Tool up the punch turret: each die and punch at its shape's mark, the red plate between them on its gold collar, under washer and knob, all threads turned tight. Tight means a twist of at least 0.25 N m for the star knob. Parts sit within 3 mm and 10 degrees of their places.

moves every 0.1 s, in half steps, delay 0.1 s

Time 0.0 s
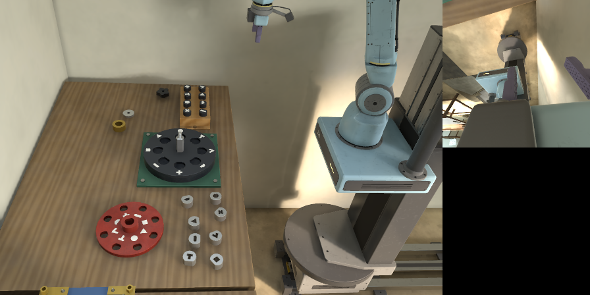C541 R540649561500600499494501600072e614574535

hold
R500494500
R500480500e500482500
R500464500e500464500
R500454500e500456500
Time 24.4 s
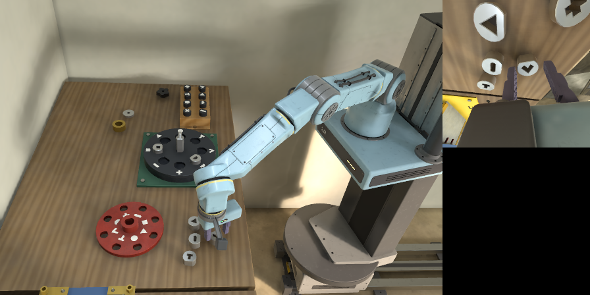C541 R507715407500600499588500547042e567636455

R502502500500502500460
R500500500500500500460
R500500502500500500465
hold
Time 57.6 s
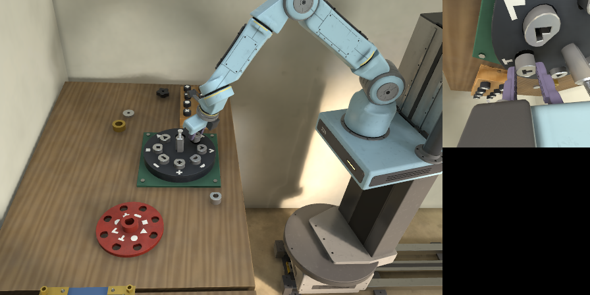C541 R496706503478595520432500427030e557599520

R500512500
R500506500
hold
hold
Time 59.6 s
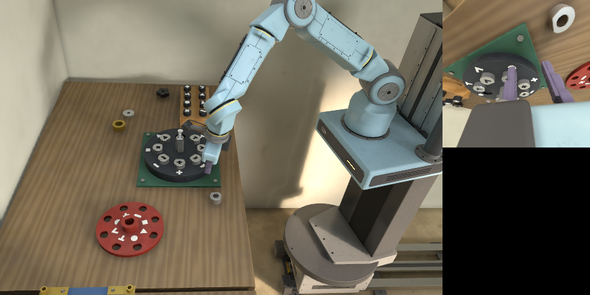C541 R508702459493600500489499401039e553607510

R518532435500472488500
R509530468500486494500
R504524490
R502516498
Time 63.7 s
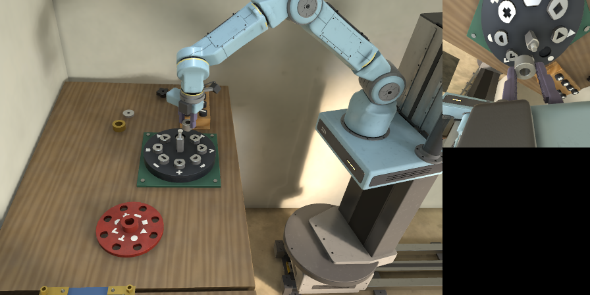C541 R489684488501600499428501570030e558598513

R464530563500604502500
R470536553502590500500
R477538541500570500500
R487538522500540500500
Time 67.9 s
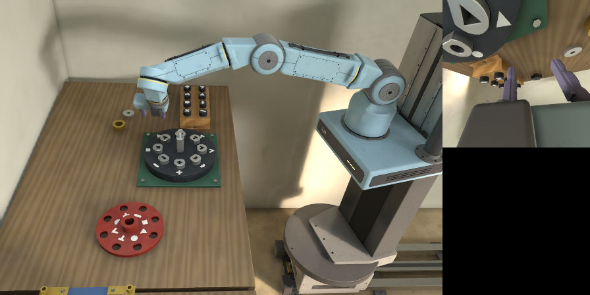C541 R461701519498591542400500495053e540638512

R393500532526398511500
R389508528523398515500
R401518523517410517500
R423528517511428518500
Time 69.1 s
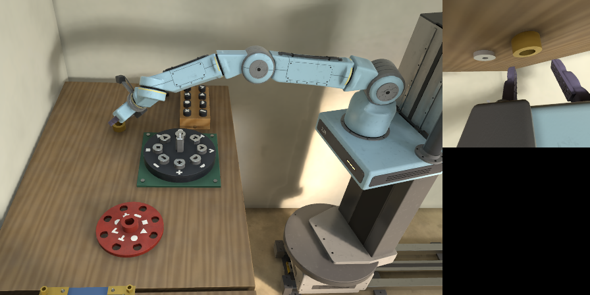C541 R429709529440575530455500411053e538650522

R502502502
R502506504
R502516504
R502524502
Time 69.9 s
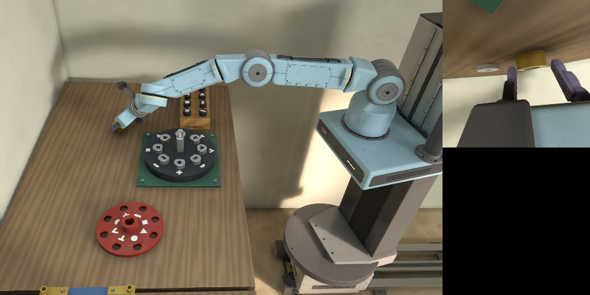C541 R429716529441575530455500411053e537654522

R498502500500500500460
R500502500500500500460
R500502500500500500460
R500500500500500500490
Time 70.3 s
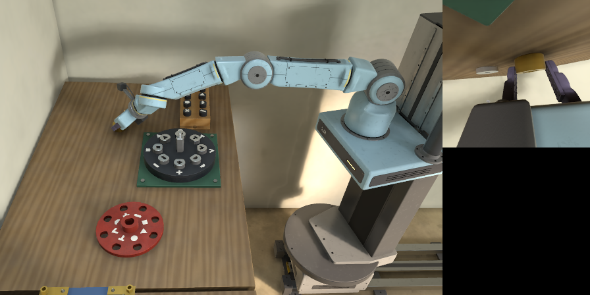C541 R429716529440574530455500411043e537654521

R500500500500500500490
R500500500500500500490
R502492500
R506478498
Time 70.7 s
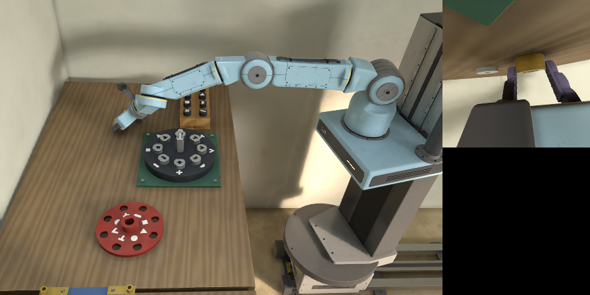C541 R429716529441575530455500411043e537654522

R518452487
R533430479
R549416468e526374495
R565410460
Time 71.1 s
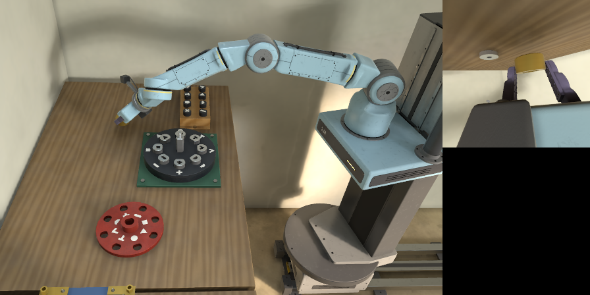C541 R436702525440574530455500411043e541633521

R580412447
R592424437
R600446433
R608470430498500498500
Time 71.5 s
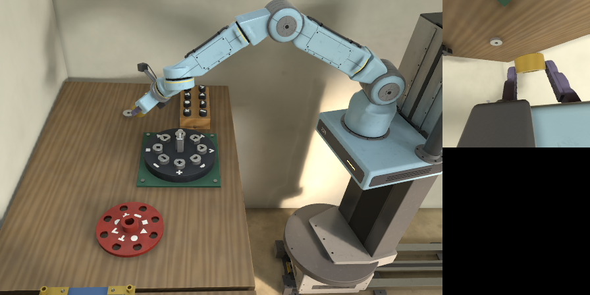C541 R455686512440574530455500411043e553606512

R610490428
R608500428
R596506433
R572514450
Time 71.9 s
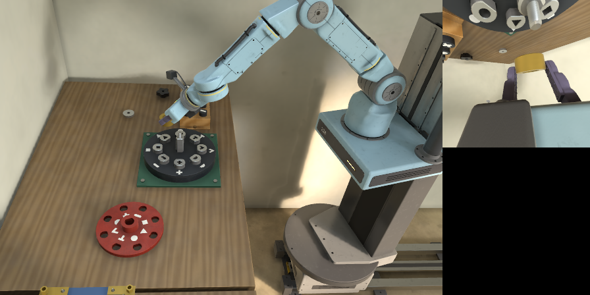C541 R477685497440575529456499410043e566593500

R547524468
R522528485
R508524496
R500514498
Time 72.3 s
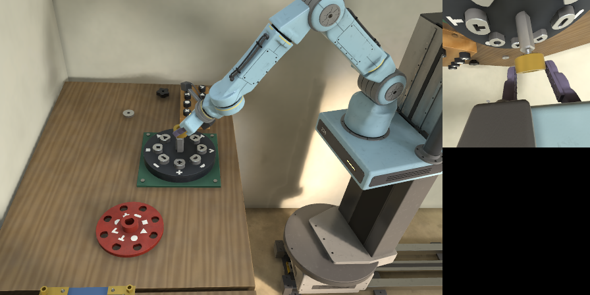C541 R484691493440575529455499411043e568593495

R500506498500500500500
hold
hold
hold
R498502498
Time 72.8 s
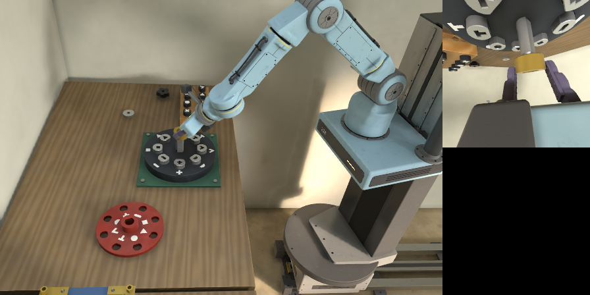C541 R484692492440575530455499411043e567593494

R496504500
R498514500
R498522500
R500528498e486518496
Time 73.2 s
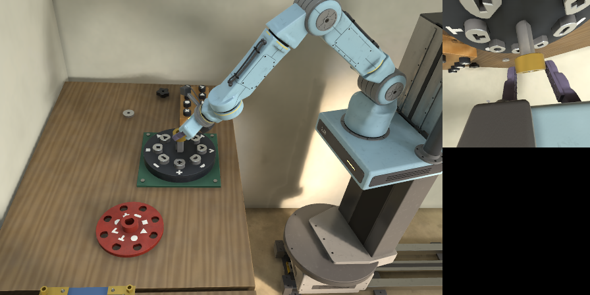C541 R483695492440575529455499411043e566596493

R500530500
R500532500
R500530498
R500530500
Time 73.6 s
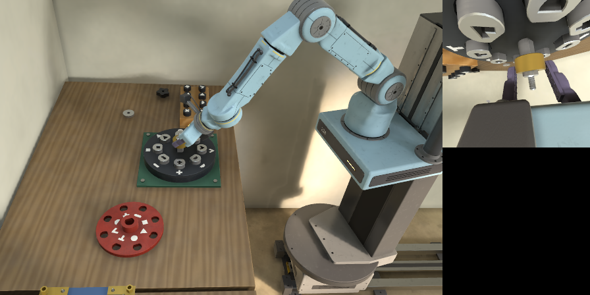C541 R483702492440575530455499411043e563600492

R500528500
R502522498
R502512498
R500506500
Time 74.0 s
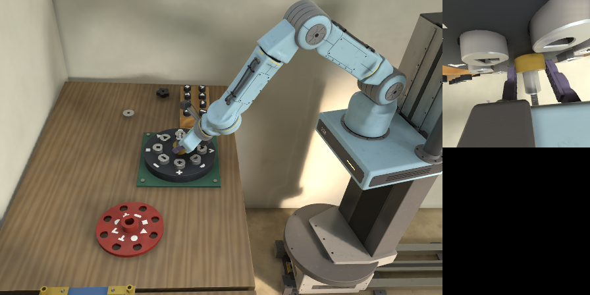C541 R483706492440574530455499411043e561603490

hold
hold
R500504500500500498510
R500504500500500498507
hold
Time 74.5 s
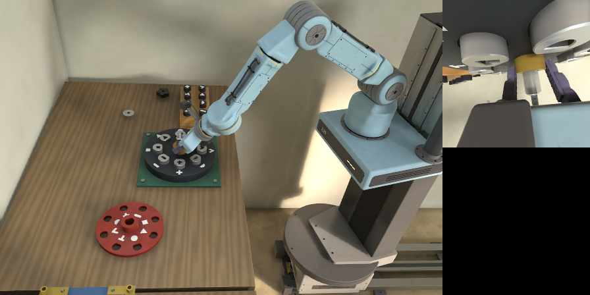C541 R483706492441575530455500411045e561603491

hold
R500496500
R500486500
R500462502
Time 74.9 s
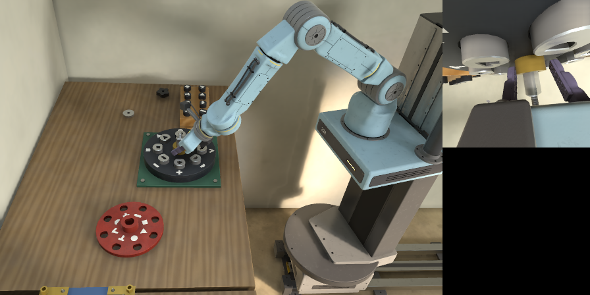C541 R483706492441575530455500411050e562602491

R500430500
R498414490500498500491
R495416472498494498500
R488438440498488494500
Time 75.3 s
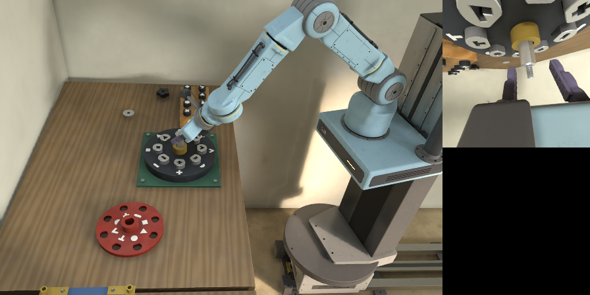C541 R483691491440575529456500410047e568593495

R481468409498482492500
R476490385496478488500
R474500375496476486500
R474502373496474486500
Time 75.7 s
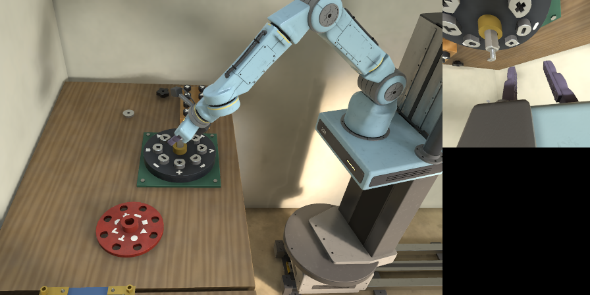C541 R479684470443580518469500405041e564597494

R476506369498472488500
R478510373498474488500
R478522381498476488500
R478534391500476488500
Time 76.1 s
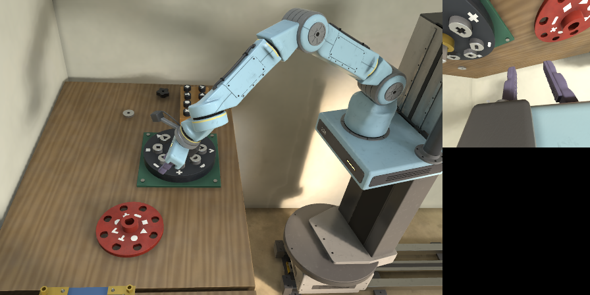C541 R474686442450586506488499401041e557613485

R483544405500480490500
R485552420500484492500
R488558448500488496500
R493560474
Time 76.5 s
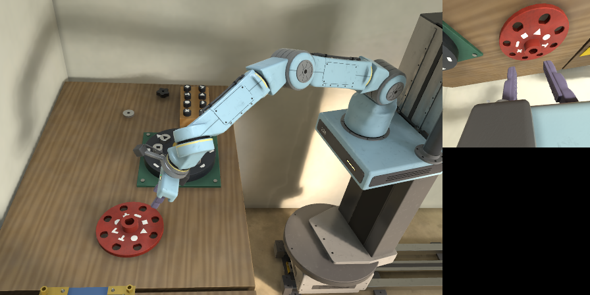C541 R471697423456590499501500400041e554635475

R498552490498498500500
R500542496
R500528500
R498514502
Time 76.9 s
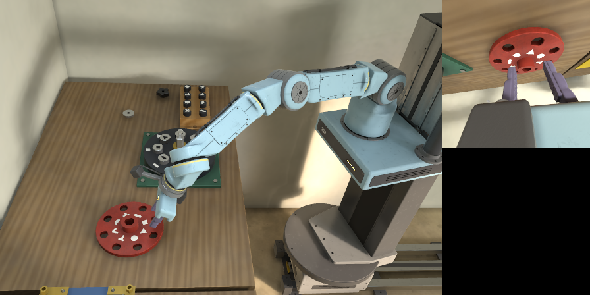C541 R470707421457590498503499400041e553641473

R500504500
hold
R500500500
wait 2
R500506502
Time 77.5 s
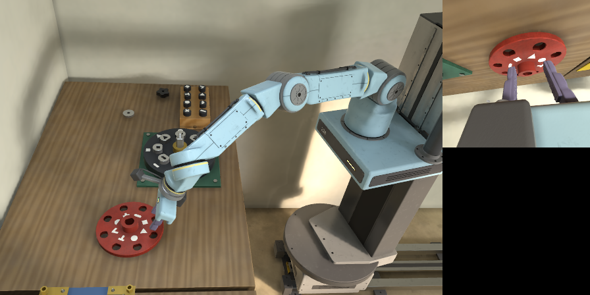C541 R470708421456590498503499400041e553642473

R500512506
R500522506
R500530502500502500500
R500534500
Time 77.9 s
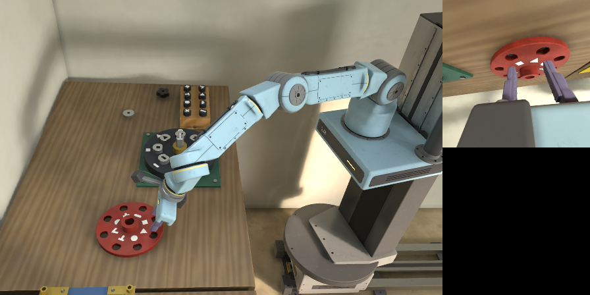C541 R470713422457590498502499400041e552644473

R500530498
R500520498
R500510496
R500506496
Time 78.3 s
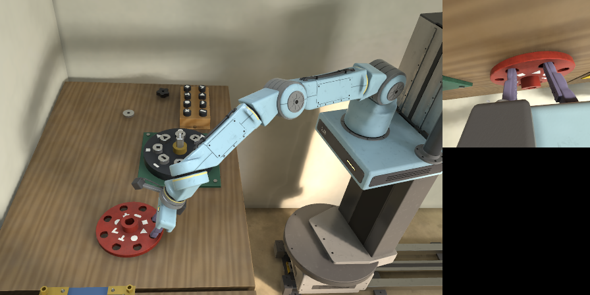C541 R470717422456590498502499400041e552647473

hold
hold
R500504498500500500460
hold
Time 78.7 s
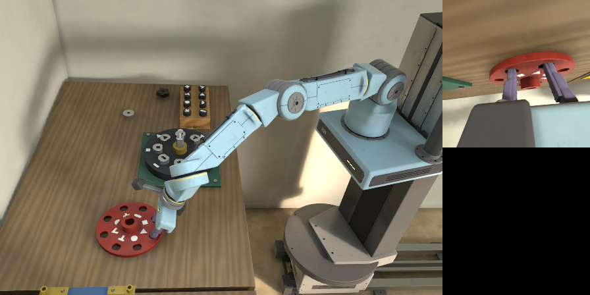C541 R470717421456590498502499400039e552648472

hold
hold
hold
hold
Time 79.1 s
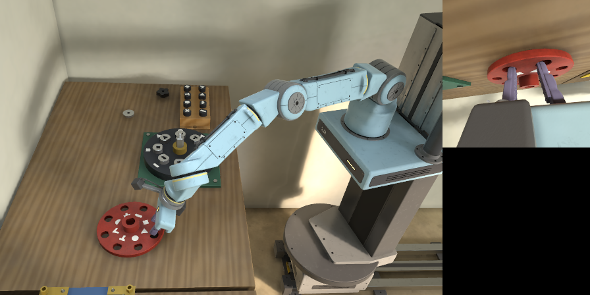C541 R469717421455589498502498400031e552647472

R506510504
R508508504
R518508503
R532508503
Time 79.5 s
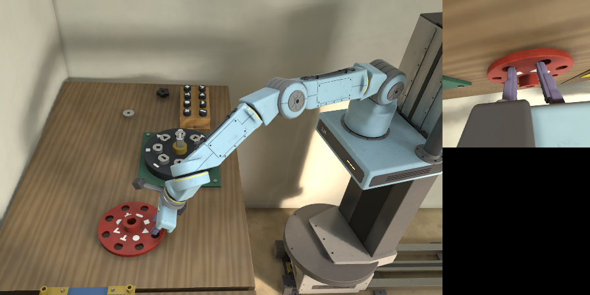C541 R470716421455589498502499400031e552645473

R548508502e502452512
R560508502
R562508502502498496500
R564508502
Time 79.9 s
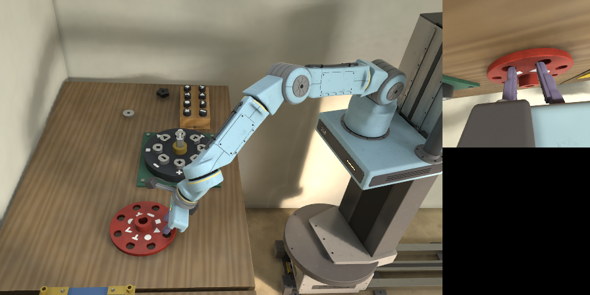C541 R480716422454589498502499400031e554633474

R562508500
R554508502500500496500
R544508503
R530508501
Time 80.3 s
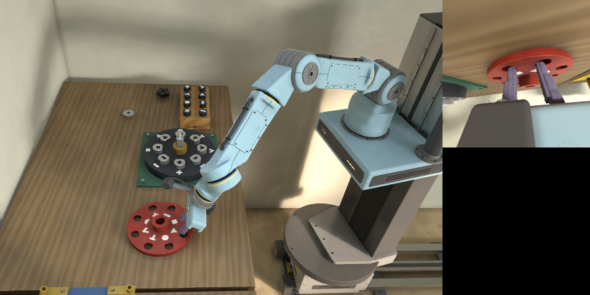C541 R490716422455589498502499400031e557625474

R518508499
hold
hold
hold
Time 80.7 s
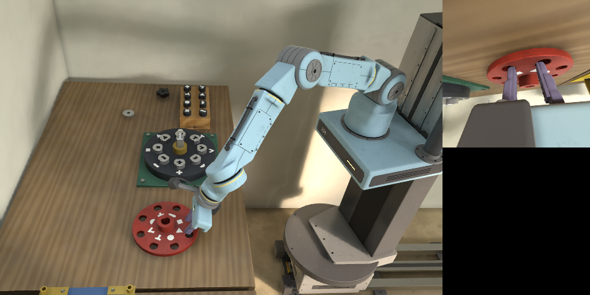C541 R492716422456590498502499400030e558624474

R504508498502500498510
R504508498502500498509
hold
hold
R502504498
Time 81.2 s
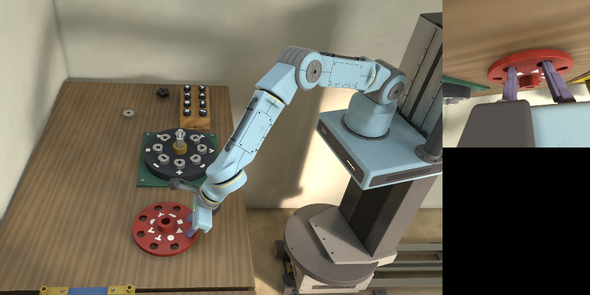C541 R492717422456590499502500400040e558624473

R502494500
R496480502500502496513
R474452503500510490500
R454436504499518484500
R454454504499520482500
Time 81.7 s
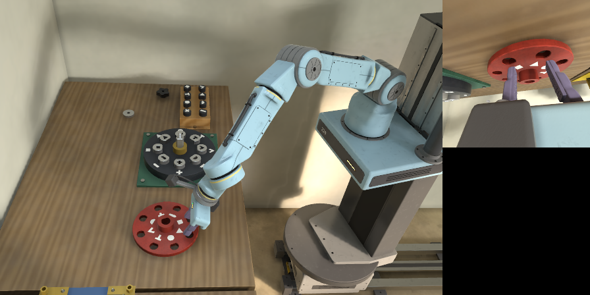C541 R489710422461592501497500400053e556625476

R462480501499516484500
R466492499500514486500
R468492499498514488500
R476500501498510490500
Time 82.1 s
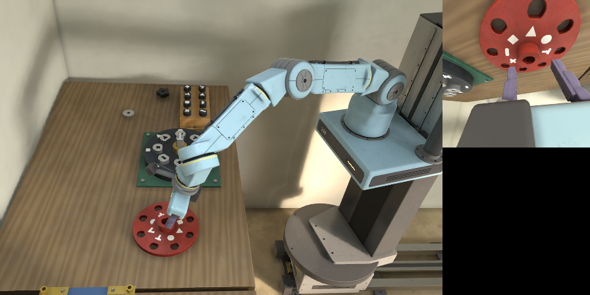C541 R480705423473596504485500401053e554638473

R486508500500506494500
R494510500
R498506500
hold
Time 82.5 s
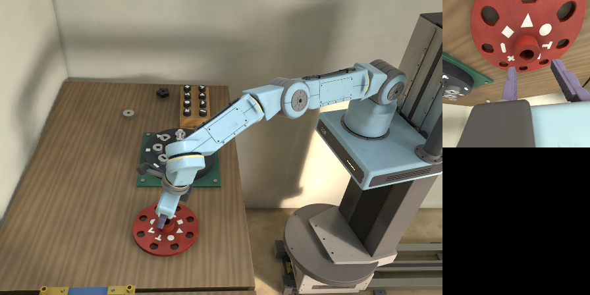C541 R478706423477597504481500402053e553645471

hold
hold
R504502502
R506508504
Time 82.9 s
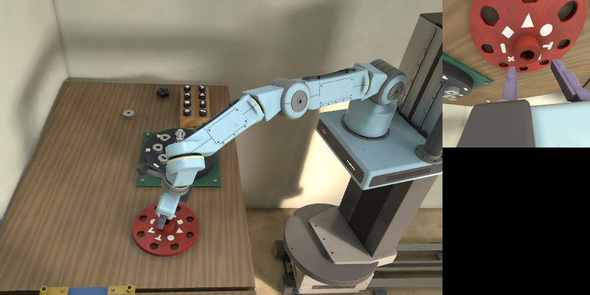C541 R478706423477597504481500402053e553644471

R504518504500502500500
R502528504
R502534502
R500530500
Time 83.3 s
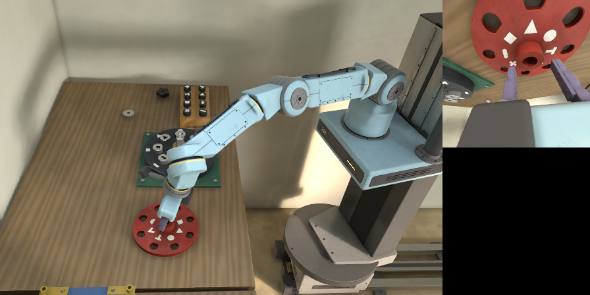C541 R479711424477597505480500402053e553645472

R500522498
R500512498498500500460
R500504500498500500460
R500502500500500500460
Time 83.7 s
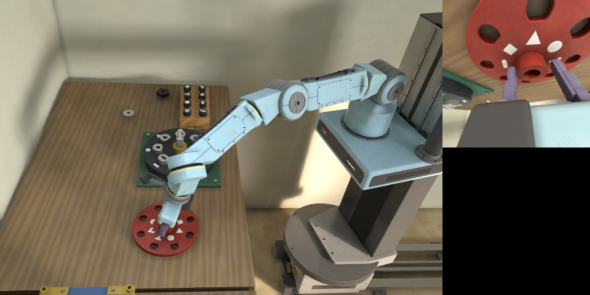C541 R479715424477597504480499402046e553647472

R500500500502500500460
R500500500500500500490
R500500500500500500490
R500498500500500500490
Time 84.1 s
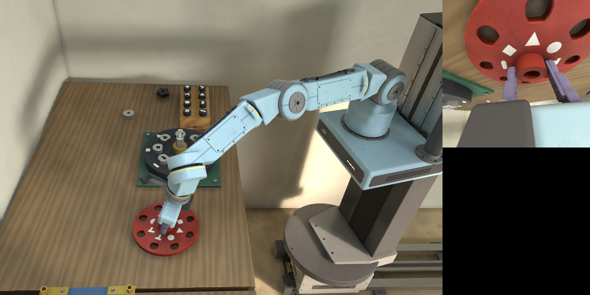C541 R479715423477597504480499402044e553647472

R500492500
R500478504500506500500
R503444516500522500500
R505408530500542502500
R512384548498566502500
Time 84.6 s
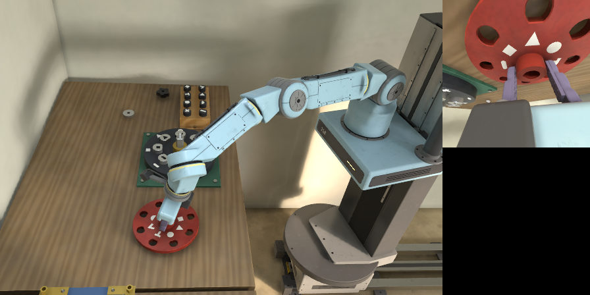C541 R479708426478597507469500405044e553639473

R518384561498584502500
R522402573500598500500
R527428577500604500500
R527460575500606502500e501454536
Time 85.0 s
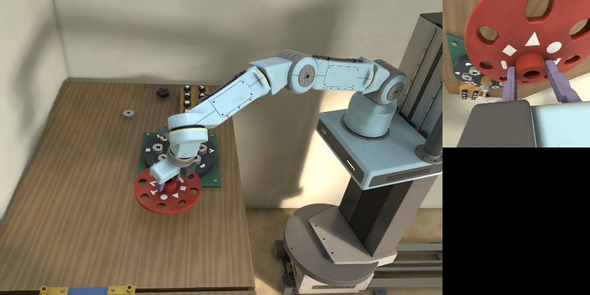C541 R484686440487597520417501444044e556623477

R525480575500606502500e495466538
R518492573500606502500
R512496568500606502500
R504496564500608502500
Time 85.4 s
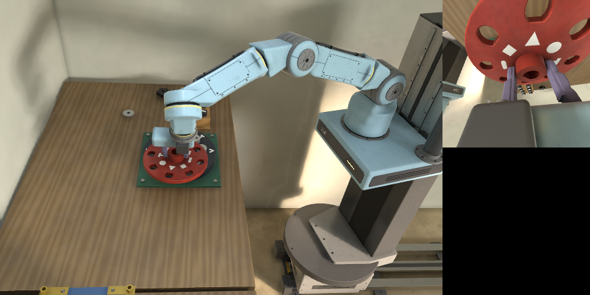C541 R488683455505597523402501520044e554618485

R496496560500606500500
R488496554500606500500
R482496551502608502500
R476496549502606502500
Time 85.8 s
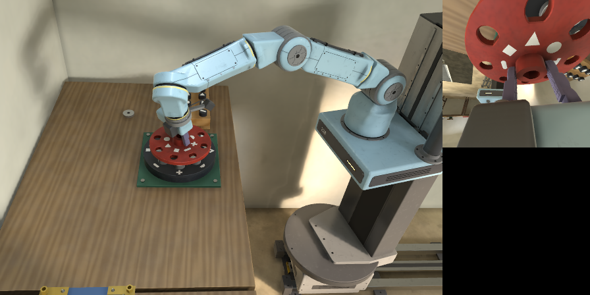C541 R487683468521597511448502586044e550620493

R476496547502602500500
R476498547502602500500
R477500545500596500500
R485506535500574500500
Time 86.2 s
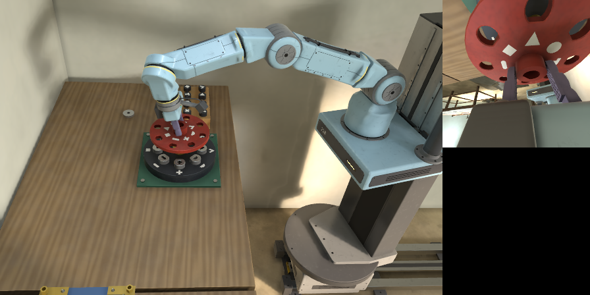C541 R481684477524597493524501597044e547621502

R491514526502548500500
R496520512502524500500
R500520506502510500500
R502514502
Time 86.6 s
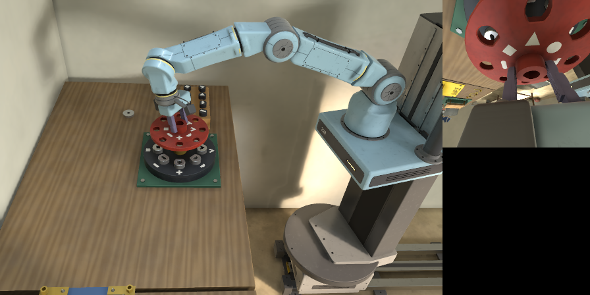C541 R479688482520597486553501585044e547620504

R502504498
R500498500
hold
hold
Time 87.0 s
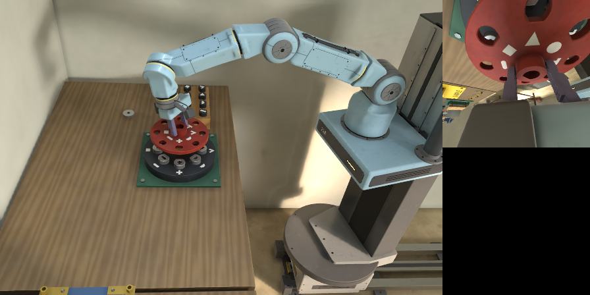C541 R479690482520597486553501585044e547621504

hold
hold
R502494500
hold
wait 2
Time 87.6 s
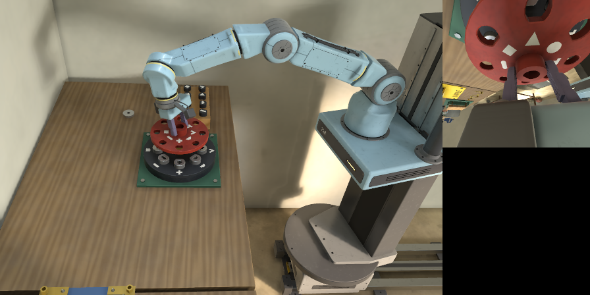C541 R479690482520597486553501585044e547621504

R502498500502498498500
R502504500
R502514500
R502524500500500500500
R502528500
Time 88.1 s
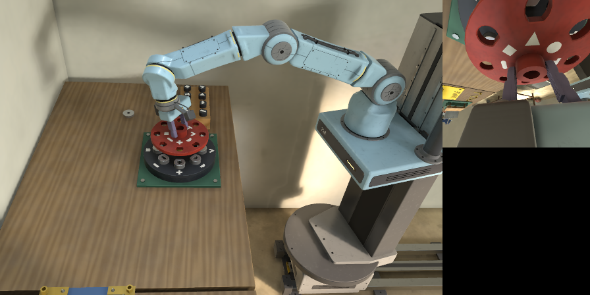C541 R479693482521597487553500585044e546623504

R502528500
R502522500
R502514500
hold
